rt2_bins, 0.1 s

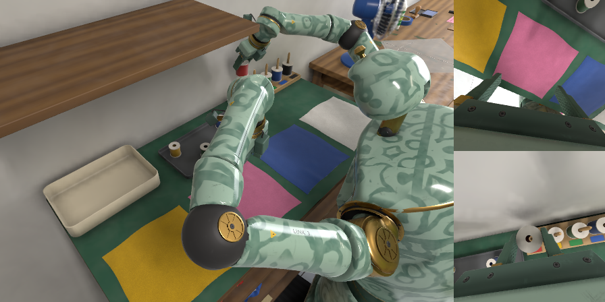R 711 -262 969, 52 -14 -84, -24 -97 1, 46. L 453 165 949, 0 0 -100, 0 -100 0, 110. Base. Camera 229 608 1480, 38 -61 -69, -85 -53 0

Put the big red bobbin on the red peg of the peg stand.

0 128 128 126 128 128 128 157 128 128 128 128 128 128 0 128 128 128
